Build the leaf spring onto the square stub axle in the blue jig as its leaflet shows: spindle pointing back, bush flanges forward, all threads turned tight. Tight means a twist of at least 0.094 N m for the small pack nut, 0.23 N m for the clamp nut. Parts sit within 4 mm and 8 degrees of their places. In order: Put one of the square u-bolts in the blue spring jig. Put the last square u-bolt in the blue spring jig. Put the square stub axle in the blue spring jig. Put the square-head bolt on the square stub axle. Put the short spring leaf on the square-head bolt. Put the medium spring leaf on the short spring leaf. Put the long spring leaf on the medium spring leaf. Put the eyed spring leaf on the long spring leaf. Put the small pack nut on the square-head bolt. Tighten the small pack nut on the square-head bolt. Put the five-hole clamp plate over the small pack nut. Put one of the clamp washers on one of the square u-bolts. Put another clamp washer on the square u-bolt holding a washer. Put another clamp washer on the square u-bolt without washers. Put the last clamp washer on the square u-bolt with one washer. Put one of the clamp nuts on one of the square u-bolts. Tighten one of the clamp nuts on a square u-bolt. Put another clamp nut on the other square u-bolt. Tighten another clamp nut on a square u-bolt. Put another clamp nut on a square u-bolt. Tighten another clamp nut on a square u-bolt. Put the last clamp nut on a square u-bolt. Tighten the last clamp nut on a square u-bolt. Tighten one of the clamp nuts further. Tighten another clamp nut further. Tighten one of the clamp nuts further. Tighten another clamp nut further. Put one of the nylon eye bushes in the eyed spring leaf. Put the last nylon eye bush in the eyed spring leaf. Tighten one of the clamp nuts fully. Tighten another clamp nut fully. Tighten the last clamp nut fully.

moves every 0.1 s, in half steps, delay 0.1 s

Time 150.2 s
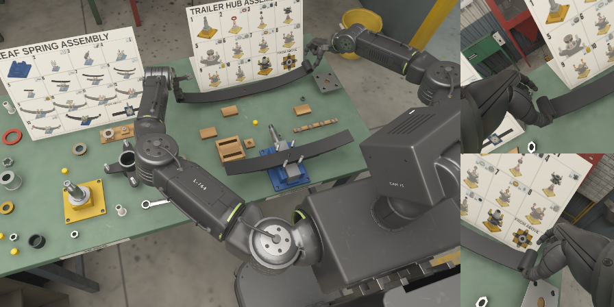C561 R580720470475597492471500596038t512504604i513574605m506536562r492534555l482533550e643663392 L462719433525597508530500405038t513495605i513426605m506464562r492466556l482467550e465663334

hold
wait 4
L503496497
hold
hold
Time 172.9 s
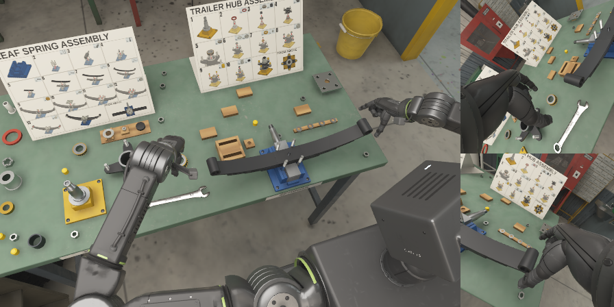C561 R612704392475597494470498595060t512490603i512589604m505536562r492534555l482533550e693660330 L472689347500600500486500401038t513495604i512426605m506463562r492466555l482467550e448657254

R501468498
R501452498
R501446498
R501448498
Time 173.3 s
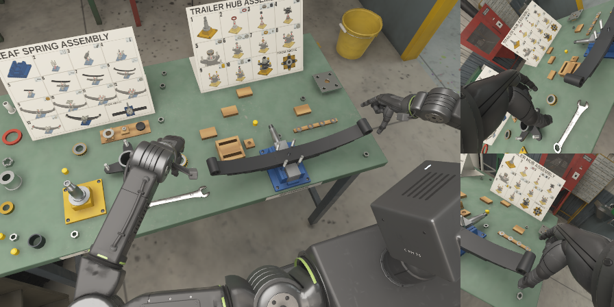C561 R612699392475597495470498595060t512490603i512589604m505536562r492534555l482533550e693659330 L472689347500600500486500401038t513495604i512426605m506463562r492466555l482467550e448657254

R501458498
R501474498
hold
hold
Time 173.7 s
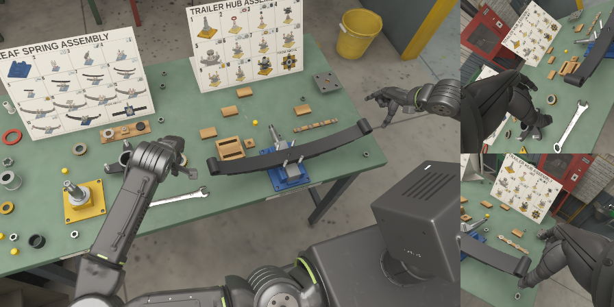C561 R612692392475597494470498595060t512490603i512589604m505536562r492534555l482533550e693658330 L472689347500600500486500401038t513495604i512426605m506463562r492466555l482467550e448657254

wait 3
R501502498499494496500
R502506501497486491500
R501512504497472484500
R502516507496460480500
